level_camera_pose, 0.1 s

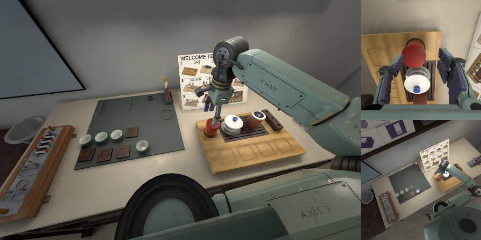R 134 378 346, 0 100 0, -14 0 99, 68. Base. Head -11 50. Camera 529, 0 77 64, 100 0 0
R533595337500600500486500599068 B500500500 E500500

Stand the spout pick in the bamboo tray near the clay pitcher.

R525592346500600500505500600028
